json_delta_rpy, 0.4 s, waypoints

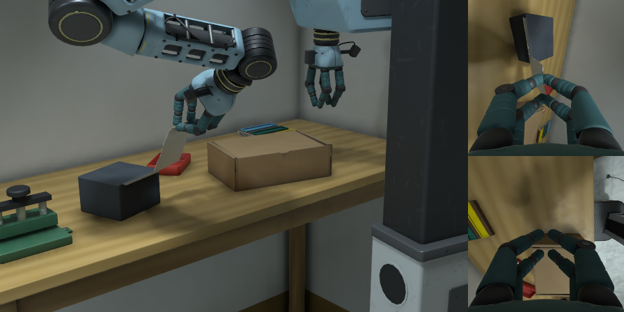R 537 -205 951, 3 0 -100, -100 4 -3, 5, tips 19 -10 131, 19 11 131, -19 10 131, -19 -11 131. L 388 209 984, 71 32 -63, 57 27 78, 0, tips 19 1 129, 19 -9 129, -19 -6 131, -19 2 128. Base. Camera -769 663 1274, 87 -42 -28, -44 -90 -2

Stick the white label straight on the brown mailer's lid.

{"right": {"position": {"x": 0.1, "y": -0.9, "z": -0.3}, "thumb": {"thumb_x": 0.0, "thumb_y": -0.5, "thumb_z": 0.5}, "index": {"index_x": 0.0, "index_y": 0.4, "index_z": 0.3}, "middle": {"middle_x": 0.0, "middle_y": -0.3, "middle_z": 0.3}, "ring": {"ring_x": 0.0, "ring_y": 0.1, "ring_z": 0.0}}, "left": {"position": {"x": 16.3, "y": -42.6, "z": -0.4}, "rotation": {"roll": 0.3, "pitch": -0.9, "yaw": -4.5}, "thumb": {"thumb_x": 0.0, "thumb_y": -2.0, "thumb_z": 0.1}, "index": {"index_x": 0.0, "index_y": 1.9, "index_z": 0.1}, "middle": {"middle_x": 0.0, "middle_y": 8.0, "middle_z": -3.8}, "ring": {"ring_x": 0.0, "ring_y": -1.4, "ring_z": 0.6}}, "base": {"forward": 0.0, "left": 0.1, "turn_left": 0.0}}
